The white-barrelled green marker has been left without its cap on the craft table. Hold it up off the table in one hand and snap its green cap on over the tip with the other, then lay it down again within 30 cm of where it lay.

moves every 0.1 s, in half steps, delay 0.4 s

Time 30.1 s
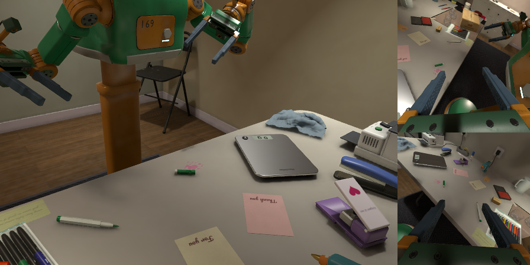C526 R428559402585544471480476405080e393557461 L503541455445552435416462540080e539545531

hold
R502504494501500503500 L499508496501502498500
R506512487503500505500e491494495 L499518485500506494500
R514524475505500510500e483486488 L497534470500514487500
R519536460510500516500e479484472 L496552453502520482500
R525546449512500521500 L496566442503522478500
R526550445512500523464 L495572437501524477464
R526548445512500523500 L497574438502526475500
R526548445512502523500 L497572438502526473500
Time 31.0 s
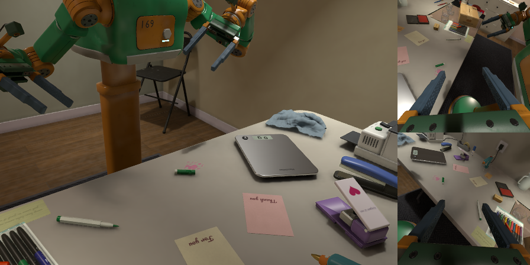C526 R432565394580554474482480404080e390554458 L502551447443559442418471550080e540547522

R526548445512502523500 L497572438500526473500
R527546448512500523500 L497574438500526473500
R527546448512500521500 L499572439500524475500
R527546448512500521500 L499572439500524475500
R527544450512500523500 L499570439502524475500
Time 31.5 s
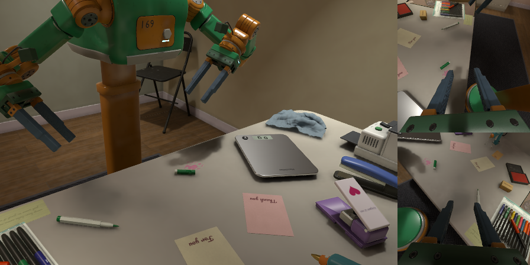C526 R439579379567573483487490401044e388551439 L501571428445573458429487570044e537550502

R527544450510500522500 L501566439502524475500
R520534458507502517500 L501554452499520479500
R511520472505502512500 L500536468499514485500
R506508487 L501518484499506491500
R503502497499500502500 L501506496
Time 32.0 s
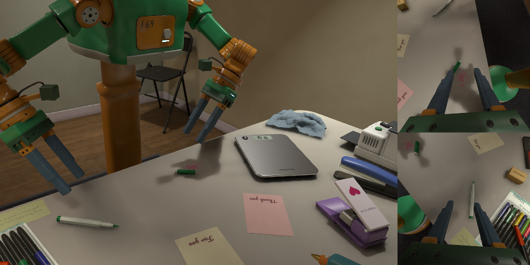C526 R446591366552585493489499401044e395542417 L500589413453584472445497583044e528545481

hold
L499500502498500499500
hold
hold
R499498504
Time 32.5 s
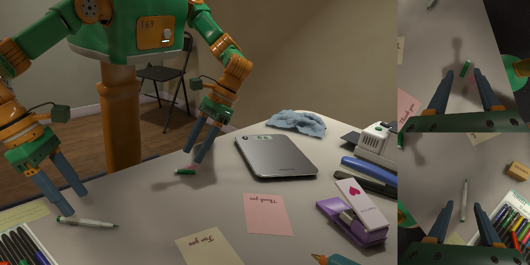C526 R447595361546588495488501401044e400541412 L500594408458587474450502587044e522542475

L501498504
L499498508
hold
hold
R501500503 L499500502500500500486
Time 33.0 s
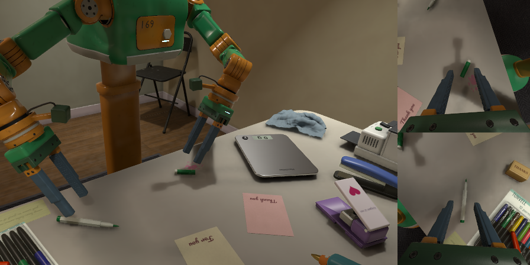C526 R447595361546588495488501401044e400541412 L500594408458587474451502587044e522542475

R501508503 L497508501
R504518501 L493518502
R506530500 L489528501
R508538501498502499500 L488536498
R508534501 L488534498
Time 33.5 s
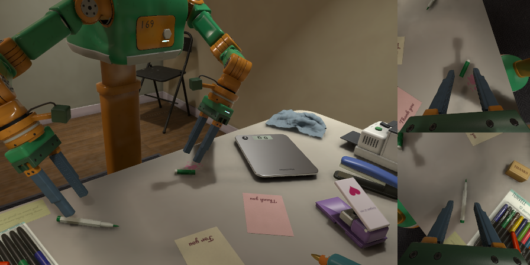C526 R448595361546588495488500401044e401541412 L500595408458587474451502587030e522542475

R508526502 L492526499
R506516502 L496516501
R503508503 L497508503
L499502504
hold
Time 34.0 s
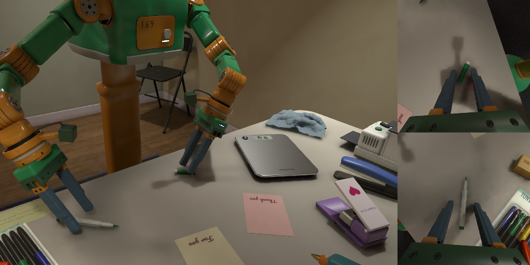C526 R450604360547588494487500401044e404545412 L497604407458587474451502587030e518544473

hold
R499500502502500501460 L499500502500500500470
R499500502502500501460
R501500504500500500460
R499500504 L497506501500500500510
hold
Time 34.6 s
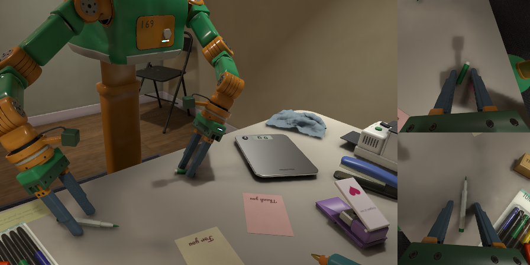C526 R450605360547588494487500401044e405546412 L496605407458587474451502587030e517544473

R500498500
hold
hold
L499498502
L499496504
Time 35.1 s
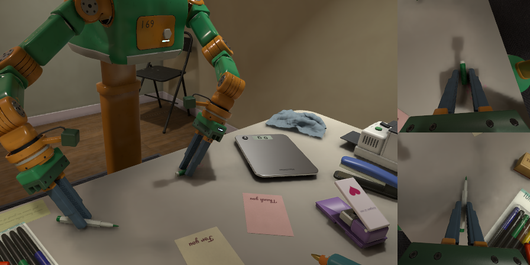C526 R450605360546588494487500401010e405546412 L496605407458587475451501587022e517544472

L499496504498500499479
hold
hold
hold
hold
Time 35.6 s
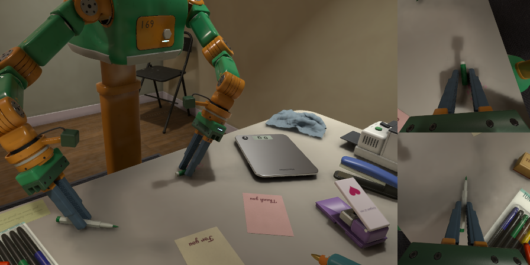C526 R450605360546588494487500401010e405546412 L496604406458587474451502587011e517544473

hold
R503492505500502500500 L501490503500496500500
R506482508 L501482503501494503500
R512472516503506499500 L503474499503488505500
R520470523505510497500 L506470496502482507500
R526472529507514498500 L509474492503474511500
R535478536509518497500 L512480489504468514500
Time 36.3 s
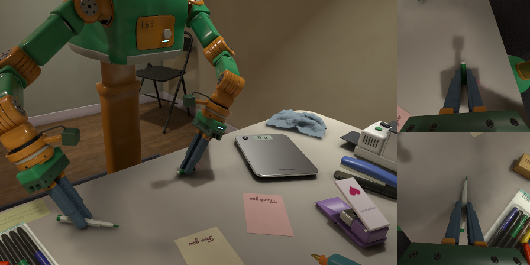C526 R451603361546588493485500401010e404545412 L497602406458587473448501585011e518544473

R537482541509518497500 L513484487506466514500
R537482541508518496500 L512486489506466514500
R538482539508518496500 L512486489505464512500
R538484539509518497500 L513486487505464512500
R538484539509518497500 L513486487504466514500
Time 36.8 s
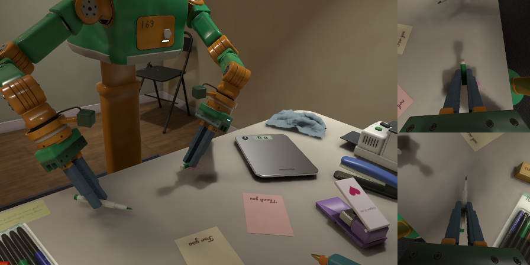C526 R459597368547588492472507404010e400544414 L499596403456583467429491570011e521543475

R538484538508518496500 L513486487504466514500
R538484538508518494500e514518502 L514486488504464514500
R538484539510518495500e518520502 L514486488504466514500
R538482539509518497500 L514486488505466512500
R540484540508518496500 L513486487506464513500
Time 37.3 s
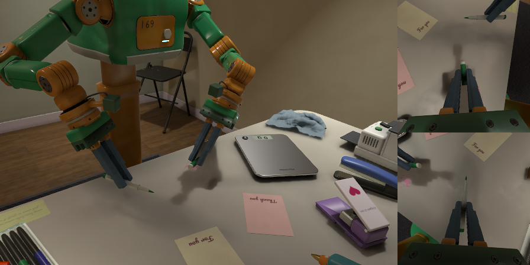C526 R470592380548587490454515412010e400545415 L503592398459580455411476539011e523544476

R540486540509518497500 L513486487506466514500
R538484539509518497500 L514486488504466514500
R538484539509518497500 L514488488504464514500
R538484539509518497500 L514486490504464514500
R538484539508518496500 L514486490505466512500
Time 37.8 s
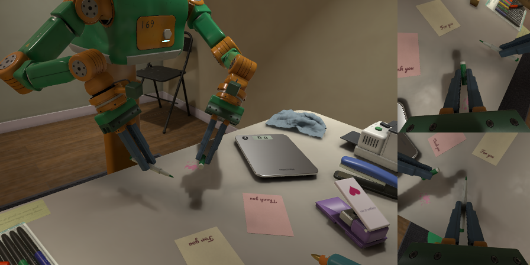C526 R480588389548587489441523422010e406550415 L507589395464578448407464510011e523545477

R538484539508518496500 L516486488505466512500
R538484539509518497500 L516486488504466514500
R538484538509518497500 L514486488504466514500
R538484538507518498500 L514488490504466514500
R535484536507516498500e544500495 L513490492505468512500
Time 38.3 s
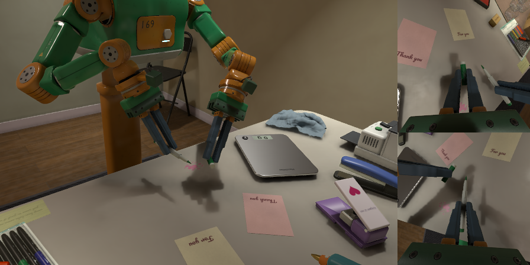C526 R491584399548586487429530436010e417555415 L511585391473576441415452477011e524544477

R525488527505512497500e528494492 L510490495504476508500
R515494518505506497500e516496495 L507492498503486505500
R507496511503502499500e508498496 L503496499499494502500
L499500502499498502500
L499500504
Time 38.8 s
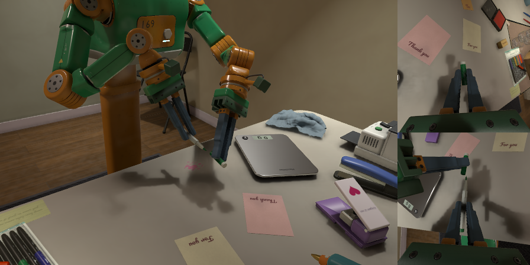C526 R500581408548586484420535451010e429557414 L515583387482576438432445452011e522543476

hold
hold
hold
R499500504
hold
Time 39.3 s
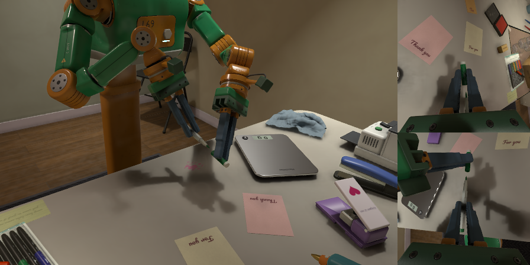C526 R501580409548586485420536452010e430557414 L515582387482576438434444450011e522543475

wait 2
L498498506
Re496492492 L495496509
L491494514
R499498504e497492491 L488494517501502498500e499514510
Re498494493 L486496523
L486496525500502500500
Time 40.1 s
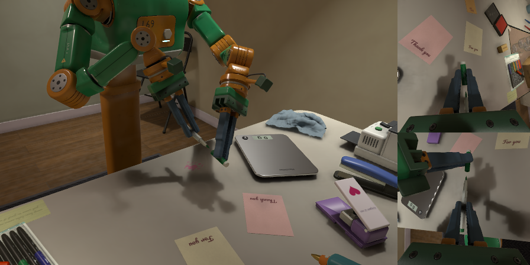C526 R501580409548586485420536452010e430556413 L515582388482576438434444450011e523544476

L486498525
L486498525
L484496524
R501500503 L484498522
R503500499498500499500 L488498519
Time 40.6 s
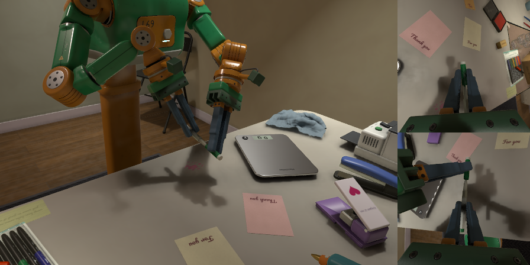C526 R501580409548586485420536452010e429555412 L511581393482576438433444451011e524548480

R505500497 L491498516501502503500
R506500494497502497500 L491498514
R508500488 L489498513503504503500
L487498515
R509500486
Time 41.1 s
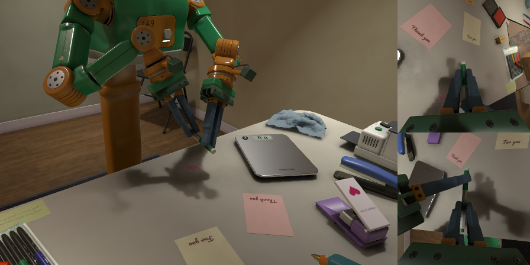C526 R501580409548587485420536451010e429555412 L509580397483576438433445451011e524551483

L486498517504506506500
hold
R509500484493504496500
hold
hold
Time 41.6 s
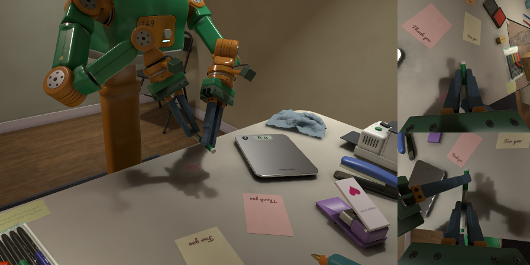C526 R501580410548587486420536451010e429555412 L509581398483576438433444451011e525551484

R508500488 L487498513505504504500
R506500489496504499500 L490498511503504503500
R504498495 L493498508501504503500
R502498501498502499500 L498498506501502503500
R501498504 L499500504
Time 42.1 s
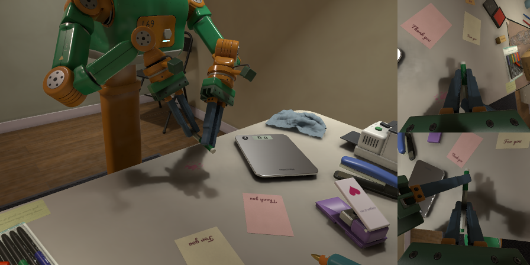C526 R501580409548586485420536451010e429555412 L509580397483576438433445450011e524551484

R498500506 L502500501500500500500
R498500506501498498500
hold
hold
L500498500498500499527
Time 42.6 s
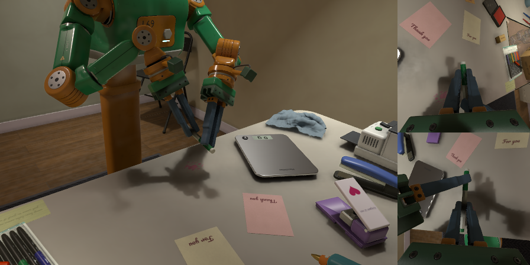C526 R501580410548586484420536452010e430555412 L509580398481577438433444451011e525551483

L499498502498500499533
R499498504
hold
hold
R499500502 L499498504
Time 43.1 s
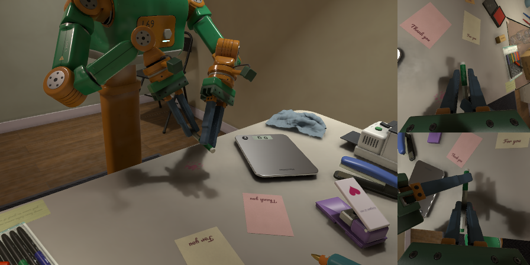C526 R501580410548586485420536452010e429555412 L509580398482576438433444451039e525551484

L501494509
R498502499497500501500 L503488516
R495512490494498504500 L504480527
R493526477491496508500 L502474534
R488542458486492512500 L499474535
R484554444478490516500 L500476532
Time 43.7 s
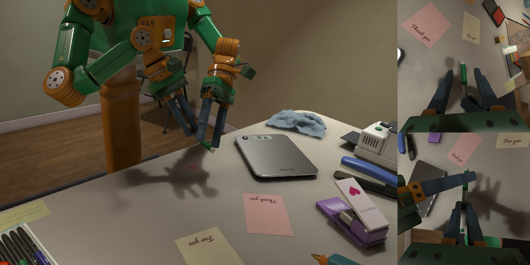C526 R500581409548586484420535451010e429555412 L509578400482576438433444451044e525551485

R482560438475488519500 L501478530
R481560435475488519500 L501478530
R483554442478490516500 L499480529
R486546453481492513500 L500482525
R491536468487494508500 L500486521
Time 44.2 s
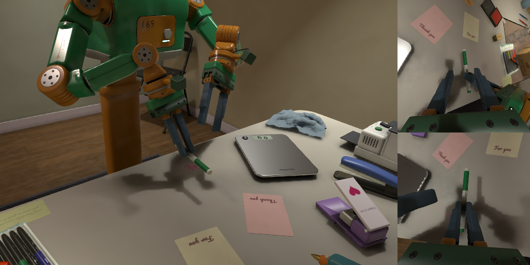C526 R497593397538589475421517441010e426554412 L509572407482576437433444451044e529551489

R497526482492496504500 L499490516
R502514494 L499494510
R503506499 L500496506
R502502501
hold
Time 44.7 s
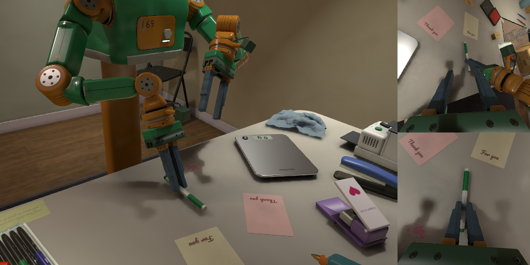C526 R494605385531589465425500434010e425554412 L510567413482576438433444451044e532551492

hold
R499502502
hold
L500500500
hold
hold
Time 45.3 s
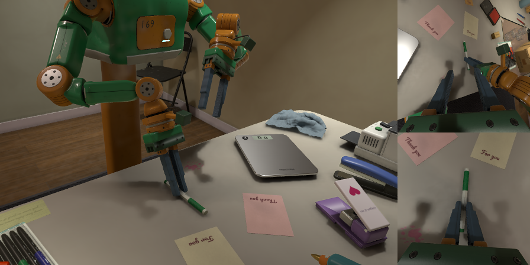C526 R495606385531588465425500434010e426555412 L510567414482576438433444451044e532551492

hold
R499500504501500503528
R499498504501500503534
hold
hold
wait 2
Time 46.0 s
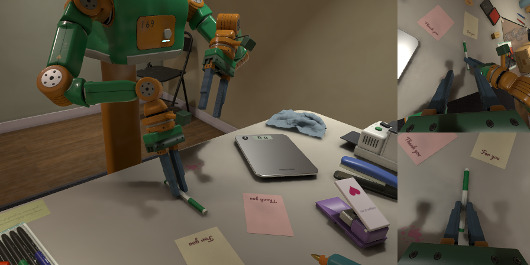C526 R494606385531589465425500434034e426555412 L510567413482576438433444451044e532550492

R497494503
R496488505
R487474513
R481460521
R474452529
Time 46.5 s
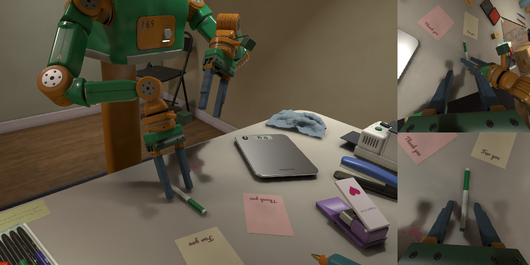C526 R494605386530589465425500434044e426554412 L510567413482576438433444451044e532550492

R471452533
R474462527
R484476518
R493488510
hold
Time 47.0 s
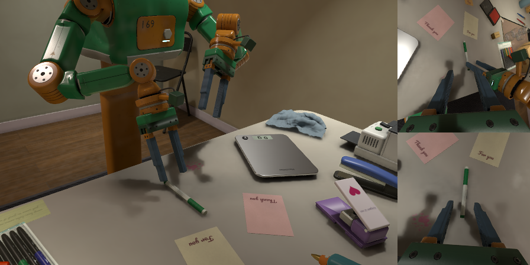C526 R489594391531588465425500434044e421552410 L510567414482576438433444451044e532550492

hold
hold
hold
hold
hold
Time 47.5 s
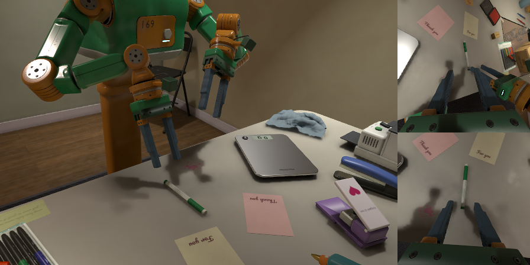C526 R487591393530589465425500434044e420551410 L510567413482576438433444451044e532550492

hold
hold
hold
hold
hold
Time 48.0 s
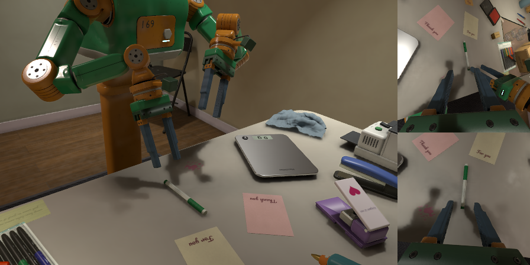C526 R487591393530589466425500434044e420551410 L510567413482576438433444451044e532550492

done
